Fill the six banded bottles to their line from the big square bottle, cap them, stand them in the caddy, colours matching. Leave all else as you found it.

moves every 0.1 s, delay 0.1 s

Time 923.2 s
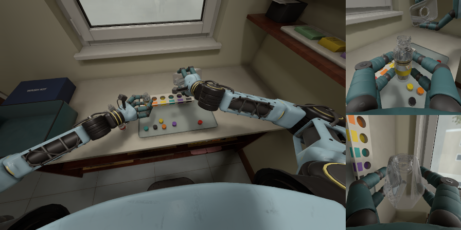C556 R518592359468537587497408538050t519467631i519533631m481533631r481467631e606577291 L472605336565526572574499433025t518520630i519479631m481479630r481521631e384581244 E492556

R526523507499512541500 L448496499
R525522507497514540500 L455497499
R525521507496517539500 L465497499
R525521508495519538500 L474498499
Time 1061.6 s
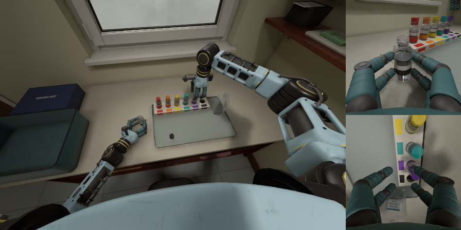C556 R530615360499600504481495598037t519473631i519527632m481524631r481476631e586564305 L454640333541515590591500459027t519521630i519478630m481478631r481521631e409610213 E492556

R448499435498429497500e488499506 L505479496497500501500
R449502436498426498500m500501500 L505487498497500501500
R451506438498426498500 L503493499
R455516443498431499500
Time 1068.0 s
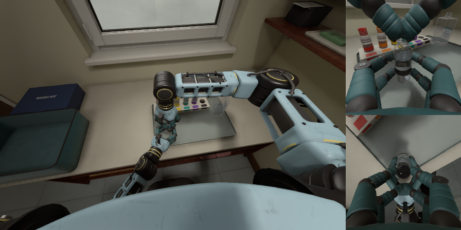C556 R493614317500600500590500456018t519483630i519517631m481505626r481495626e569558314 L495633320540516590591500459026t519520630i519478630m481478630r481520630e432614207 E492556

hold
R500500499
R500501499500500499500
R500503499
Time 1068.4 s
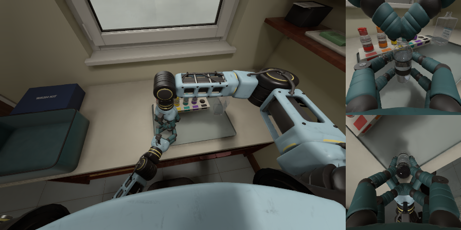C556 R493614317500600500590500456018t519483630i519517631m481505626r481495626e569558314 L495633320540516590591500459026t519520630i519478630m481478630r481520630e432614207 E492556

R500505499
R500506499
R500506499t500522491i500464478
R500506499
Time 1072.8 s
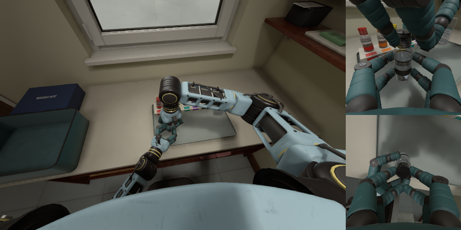C556 R497618317500600500594500533018t519483630i519516631m481505626r481495626e572577308 L495633320540516590591500459026t519521630i519478630m481478630r481520630e432614207 E492556

hold
hold
hold
Rt499522490i501464478
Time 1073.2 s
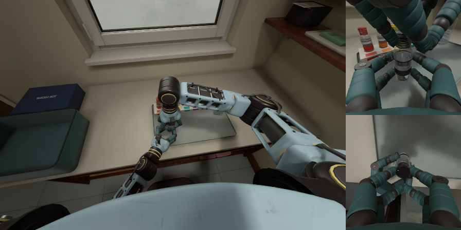C556 R496619317500600500597500525018t519483630i519516631m481505626r481495626e571578308 L495633320540516590591500459026t519521630i519478630m481478630r481520630e432614206 E492556

Ri501464478
Rt500517493i501472485m500484491r500516491
R501500499500499500500t500506498i500490496m500494497r500506497
R501500500500496500500t501499500i500501500m500501500r500499500
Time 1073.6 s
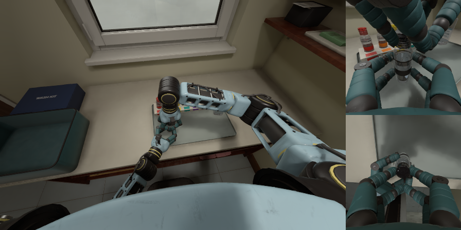C556 R496618317500600500597500525018t519483630i519517631m481505626r481495626e571578308 L495633320540516590591500459026t519521630i519478630m481478630r481520630e432614206 E492556

R502500500500488500500t500497500i500503500m500503500r500497500
R504500501500478500500t500496500i500504500m500504500r500496500
R506500502500461500500
R508499504500446500500
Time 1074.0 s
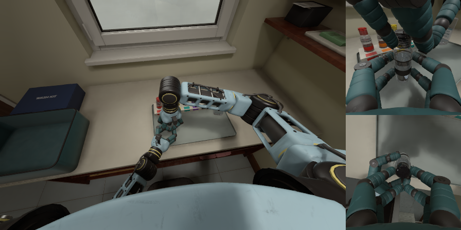C556 R497619317500600500593500536024t519479631i519519631m481508627r481492627e571577308 L495633320540516590591500459026t519521630i519478630m481478630r481520630e432614207 E492556

R508499507500436500500t500501500m500507502r500493502
R507499509500433500500t500500501i500501500m500509503r500490503e507485504
R504499510500431500500i500501500m500510503r500490503e505486504
R503499510500431500500t500499500m500508502r500492502e503486504
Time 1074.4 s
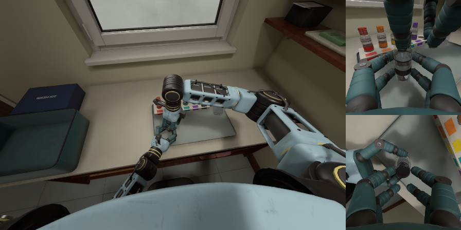C556 R500619320500600500540500592028t519478631i519522631m481516629r481484629e574574309 L494633320540516590591500459026t519520630i519478630m481478630r481520630e432614207 E492556

R500500510500431500500i500501500m500505502r500495502e500488504
R498500510500431500500m500503501e498489504
R495499510499431500500m500502501r500498501e495489505
R494499508499431500500
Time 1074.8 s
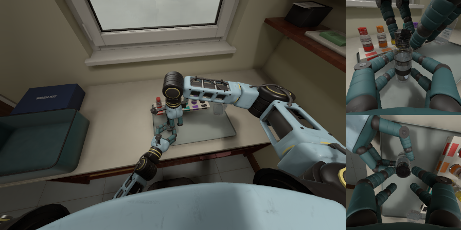C556 R500619323501600500460500592029t519477631i519523631m481522631r481478631e574569310 L494633320540516590591500459026t519520630i519478630m481478630r481520630e432614206 E492556

R492499507500431500500
R491500505500432500500
R491499503500440500500
R492499501500451500500
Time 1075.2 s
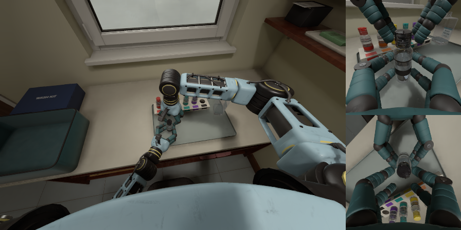C556 R497619325501600500407501536029t519477631i519523631m481522631r481478631e572567310 L494634320541516590591500459026t519520630i519478630m481478630r481520630e431615206 E492556

R495500500500469500500
hold
hold
R500499499
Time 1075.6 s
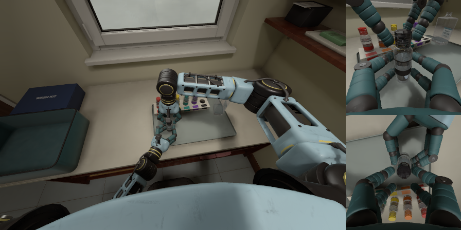C556 R495619325501600500400501501029t519477631i519523631m481522631r481478631e570566311 L494634320541516590591500459026t519520630i519478630m481478630r481520630e431615206 E492556

hold
hold
R500500498t500511500i500489500m500490500r500510500
R499500498t500505499i500492498m500491498r500509498
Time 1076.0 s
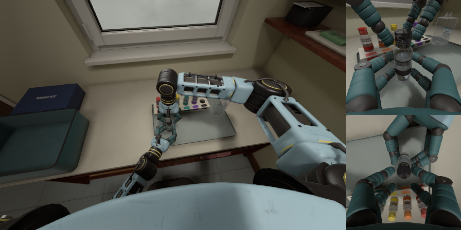C556 R495619325501600500400501501029t519478631i519523631m481522631r481478631e569566311 L494634320541516590591500459026t519520630i519478630m481478630r481520630e431615206 E492556

R499500498500501500500t500503500i500497500m500496500r500504500
R500500498t500499500i500501500m500495500r500504500
R501500499500502500500t500510497i500487496m500489496r500511496
R501500499500503500500t500519492i500473488m500476488r500524488
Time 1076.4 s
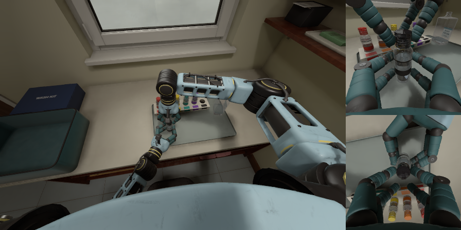C556 R495619325501600500400501502023t519481631i519520631m481514631r481485631e569566311 L494634319541516590591500459026t519520630i519478630m481478630r481520630e431615206 E492556

R501500499500504500500t500525488i500463479m500470480r500531480
R501500499500507500500t500523489m500477485r500523485
R502499498500516500500
R504499498500528500500r500522486e504500499
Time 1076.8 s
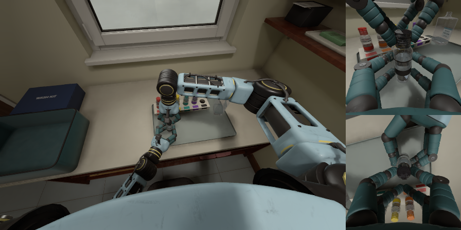C556 R495620325501600500400501508018t519484630i519518631m481505627r481495627e570567311 L494634319541516590591500459026t519520629i519478630m481478630r481520630e431615206 E492556

R506500497501541500500e507502498
R507500496501550500500e507502498
R508500494501556500500e507506497
R507499493500558500500
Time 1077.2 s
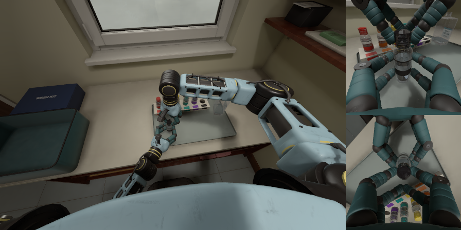C556 R497619325501600500415500553018t519484630i519518631m481505627r481495627e572566312 L494633320540516590591500459026t519520629i519478630m481478630r481520630e432614206 E492556

R506500492500559500500
R504500491500559500500
R503500490500559500500
R501499490500559500500
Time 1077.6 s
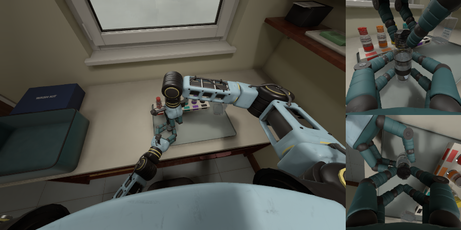C556 R499620322500600500469500595018t519484630i519518631m481505627r481495627e574570309 L494634320541516590591500459026t519520629i519478630m481478630r481520630e431615206 E492556

R500500490500557500500e500507497
R498500491500554500500
R498500492500548500500
R497500493500541499500
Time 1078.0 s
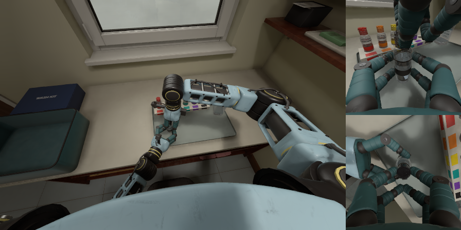C556 R499619320500600500527500596018t519484630i519518631m481505627r481495627e574572309 L494633320540516590591500459026t519520629i519478630m481478630r481520630e432614207 E492556

R497499495500535499500
R497499496501530500500
R497500496501527500500
R498500496500524500500
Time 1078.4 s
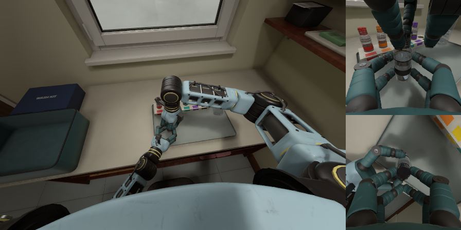C556 R498619318501600500568500573018t518484630i519518631m481505627r481495627e573575308 L495633320540516590591500459026t519520629i519478630m481478631r481520630e432614207 E492556

R498499497500517500500
hold
hold
R500500499500498500500
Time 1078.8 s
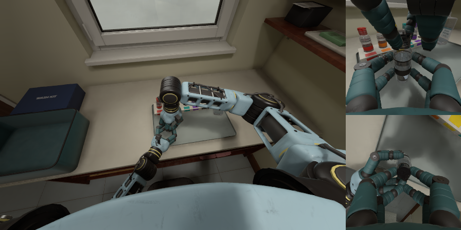C556 R498619318500600500580500560018t518484630i519518631m481505627r481495627e572576308 L495633320541516590591500459026t519520629i519478630m481477631r481519630e432614207 E492556

Lt500485495i500525490m500527489r500477490
hold
hold
hold
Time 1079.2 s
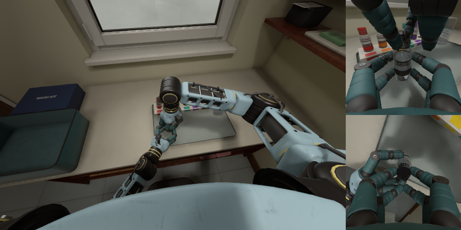C556 R498619318501600500579500562018t518484630i519518631m481505627r481495627e572576308 L495633320541516590591500459026t519520629i519478630m481477631r481520630e432614207 E492556

L500499499500500500500t500493498i500513496m500514496r500488496
Lt500499500i500500499m500499500r500499500
Lt500502500i500498500m500498500r500502500
Lt500504500i500496500m500497500r500504500
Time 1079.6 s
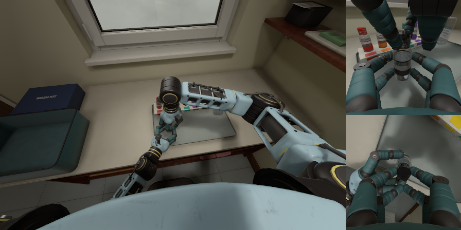C556 R498619318500600500579500562018t518484630i519518631m481505627r481495627e572576308 L495633320541516590591500458028t519521629i519477631m481476631r481520630e431614207 E492556

R501499499 Lt500511500i500491500m500492499r500512500
Lt500513501i500490500m500491499r500514500
L500500498t500509501i500493500m500493499r500511500
Lm500497500r500505501
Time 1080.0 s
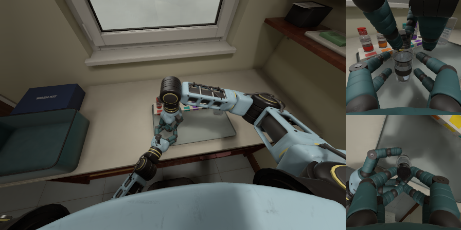C556 R498619318500600500579500561018t519484630i519518631m481505627r481495627e572576308 L495633320541516590591500459048t519532630i519468631m481467631r481531630e431614207 E492556

hold
hold
hold
L500499499
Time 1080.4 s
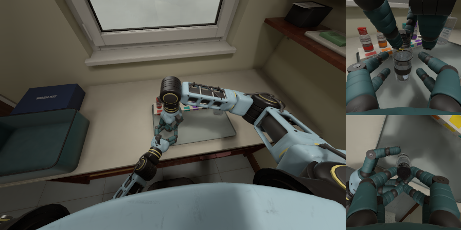C556 R498619318500600500579500561018t519484630i519518631m481505627r481495627e572576308 L495633320541516590591500459052t519534631i519466631m481466631r481534631e432614207 E492556

R501491501500499500500 L497498493
R504477504500498500500e503483506 L492496482
R508459507500495500500e507463511 L488491472
R511444510500491500500e510446513 L486483466
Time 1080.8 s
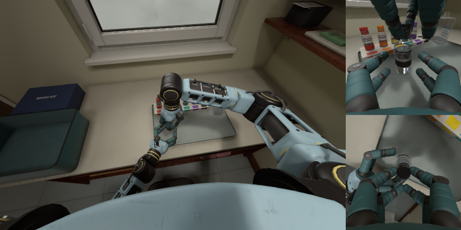C556 R499615319500600499578500562018t519484630i519518631m481505627r481495627e572575308 L493633317541517590591500459052t519534631i519466631m481466631r481534631e431613204 E492556

R515436513500488500500e512441510 L487474470
R519436518500486500500e516445504 L490465479
R525445526500484500500t500522490i499464479e518457499 L495463488e472493501
R533459535500482500500e522466494 L498467494e482497506
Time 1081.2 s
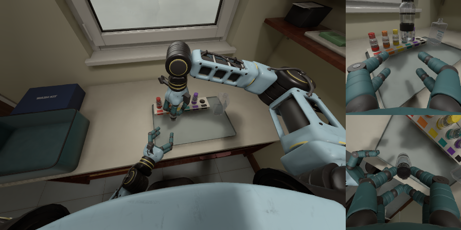C556 R504594324500600500569500573018t519484630i519518631m481505627r481495627e577557312 L489623308541517590591500459052t519534631i519466631m481466631r481534631e424607196 E492556

R542474543500480500500e525475490 L500477497e485501508
R548486548500479500500e526486489 L500486499
R551494551500478500500e523494489
R552498552500478500500e518499491
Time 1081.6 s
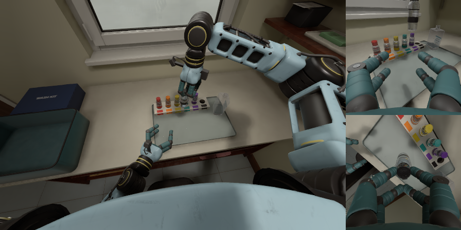C556 R516586337500600500553500585018t519484630i519518631m481505627r481495627e585547309 L489616307541517590591500459052t519534631i519466631m481466631r481534631e418606198 E492556

R552500552500478499500e513500493
R551501552501478499500e507499496
R548509549501479499500 L500500499
R543519545501480500500
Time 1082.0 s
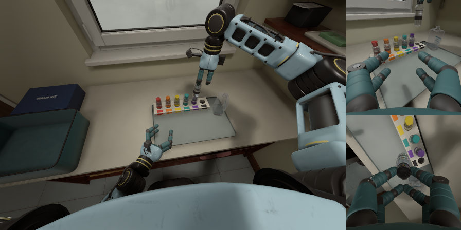C556 R535586357500600499526501597018t519484630i519518631m481505627r481495627e590547307 L488616307541516590591500459052t519534631i519466631m481466631r481534631e418606198 E492556

R536534537501482500500
R529550529501483499500
R522560521502485499500
R516562516502487499500
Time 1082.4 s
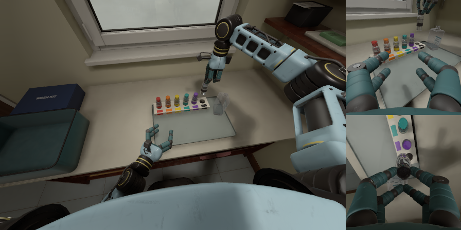C556 R548598370500600498505502600018t519484630i519518631m481505627r481495627e590550307 L488616307541516590591500459052t519534631i519466631m481466631r481534631e418606198 E492556

R511554511501490499500
R507543507
R504529504501497500500
hold
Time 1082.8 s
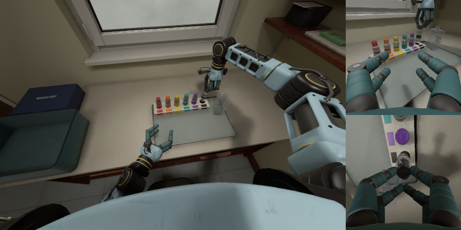C556 R552616374500600499494501600018t519484630i519518631m481505627r481495627e588557307 L488616307541516590591500459052t519534631i519466631m481466631r481534631e418606198 E492556

R500505500
hold
hold
Ri499464478
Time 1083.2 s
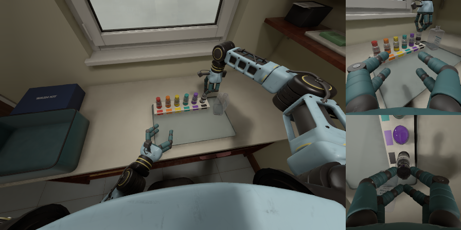C556 R552618375500600500493500600018t519484630i519518631m481505627r481495627e588559307 L488616307541516590591500459052t519534631i519466631m481466631r481534631e418606198 E492556

hold
hold
L499499499
hold
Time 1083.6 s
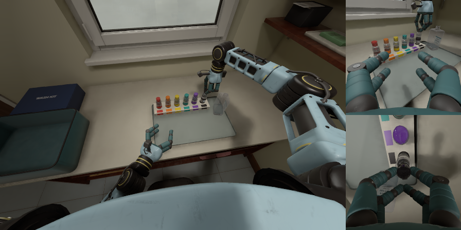C556 R552618375500600500493500600018t519484630i519518631m481505627r481495627e588559307 L488616307541516590591500459052t519534631i519466631m481466631r481534631e418606198 E492556

hold
L499500499
hold
hold
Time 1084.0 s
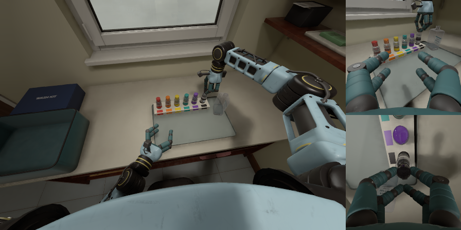C556 R552618375500600500493500600018t519484630i519518631m481505627r481495627e588559307 L488616307541516590591500459052t519534631i519466631m481466631r481534631e418606198 E492556

R499500498
R499502498501500500500
R499504499502500500500
R499505499
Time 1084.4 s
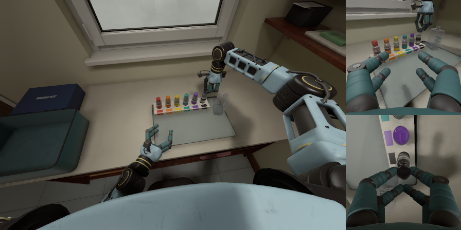C556 R552619374500600500493500600018t519484630i519518631m481505627r481495627e588559307 L488616307541516590591500459052t519534631i519466631m481466631r481534631e418606198 E492556

R499505499
R499505499
R499506499
R500506499
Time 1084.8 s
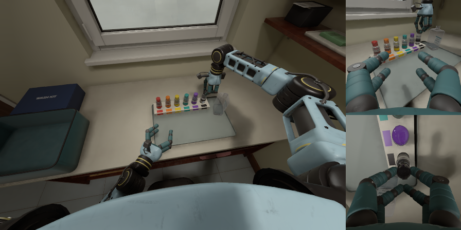C556 R552621374500600501493499600018t519484630i519518631m481505627r481495627e589560307 L488616307541516590591500459052t519534631i519466631m481466631r481534631e418606198 E492556

R500506499
R500506499
R499506499
R499506499
